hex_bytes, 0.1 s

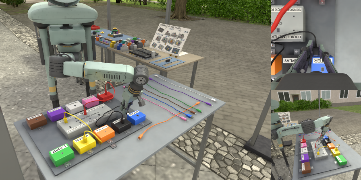R -32 567 876, -28 91 30, 74 0 67, 17. Base. Camera 628, 2 46 89, 100 -3 0

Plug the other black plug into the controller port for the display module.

7F58007CB7FD7B67FFE32800800800
